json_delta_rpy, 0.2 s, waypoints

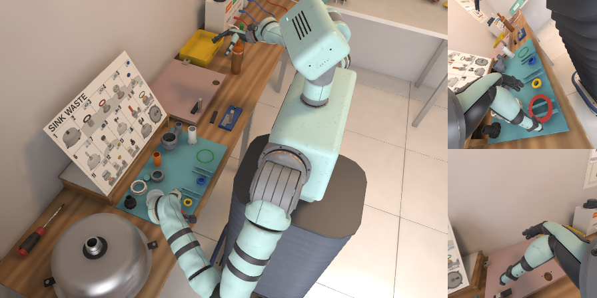R 421 -404 1057, 52 63 -57, 77 -64 0, 81, tips 13 -10 103, 18 89 104, 3 90 105. L 323 193 828, 0 -1 -100, -34 94 -1, 76, tips 12 5 104, 20 -84 105, 6 -84 105. Base. Camera 30 681 1839, 19 -61 -77, -93 -37 6

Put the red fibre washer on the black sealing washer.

{"right": {"thumb": {"thumb_x": -0.1, "thumb_y": 0.1, "thumb_z": 0.0}, "index": {"index_x": 0.0, "index_y": -0.1, "index_z": 0.0}}, "left": {"position": {"x": 0.4, "y": 0.7, "z": -19.4}, "rotation": {"roll": 0.7, "pitch": -0.2, "yaw": 0.0}, "thumb": {"thumb_x": -0.1, "thumb_y": 0.1, "thumb_z": 0.0}, "index": {"index_x": 0.0, "index_y": -0.1, "index_z": 0.0}, "middle": {"middle_x": 0.0, "middle_y": 0.2, "middle_z": 0.0}}, "base": {"forward": 0.2, "left": 0.0, "turn_left": 0.0}}
